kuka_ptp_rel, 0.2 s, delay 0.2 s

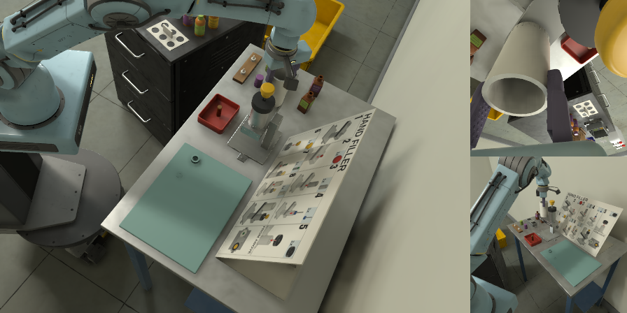R joints 20 45 36 68 -51 89 -125, 672 -17 1035, 0 1 -100, -92 -40 0, 54. Torso joints 501. Base. Camera 480 -621 1689, 13 50 -86, 99 -2 14

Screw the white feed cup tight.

PTP_REL {A1 -3.23, A2 -0.30, A3 -4.38, A4 -0.78, A5 3.12, A6 -0.43, A7 20.59}
GRIP(44.1)
